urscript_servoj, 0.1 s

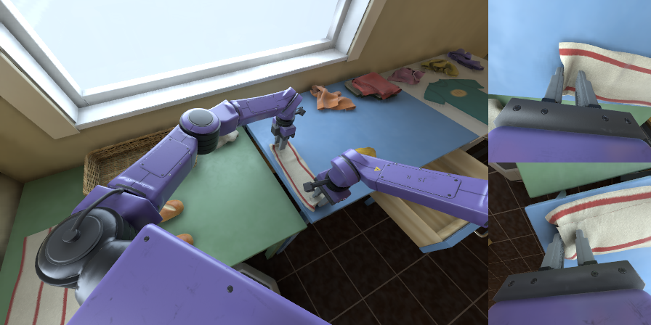R joints 107 29 57 104 79 71 -90, 471 -90 848, 3 3 -100, 65 76 5, 24. L joints 86 10 79 41 70 95 -39, 650 119 847, -3 -4 -100, -65 -76 5, 24. Torso joints 731. Base. Head 26 54. Camera 116 32 1437, 52 25 -81, 44 -90 0
servoj([1.8622, 0.5074, 0.9872, 1.8215, 1.3726, 1.2327, -1.5628]) # right
rq_move(189) # right
servoj([1.4924, 0.1791, 1.3756, 0.7196, 1.2281, 1.6586, -0.6801]) # left
rq_move(189) # left
set_torso([0.731])
set_base([0.000, 0.000, 0.0000])
set_head([0.4507, 0.9485])

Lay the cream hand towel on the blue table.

servoj([1.8731, 0.5196, 0.9762, 1.8455, 1.3654, 1.2399, -1.5567]) # right
rq_move(156) # right
servoj([1.4922, 0.1734, 1.3739, 0.6910, 1.2284, 1.6561, -0.7011]) # left
rq_move(156) # left
set_base([0.000, 0.000, -0.0002])
